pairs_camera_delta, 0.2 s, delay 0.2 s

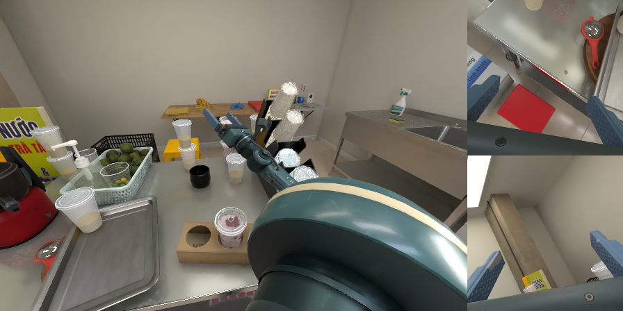R -49 -138 566, -60 -73 31, 56 -11 82, 110. L -603 284 214, -31 50 81, 84 -25 47, 110. Base. Head -55 29. Camera 595, 0 -88 -48

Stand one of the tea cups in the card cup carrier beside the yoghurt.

R: position x=+47 y=+53 z=+134 rotation rx=-17.2 ry=+29.0 rz=+1.5 | L: position x=+0 y=+0 z=+0 rotation rx=+0.0 ry=+0.0 rz=-0.2 | base forward=+0 left=+0 turn_left=+0.0
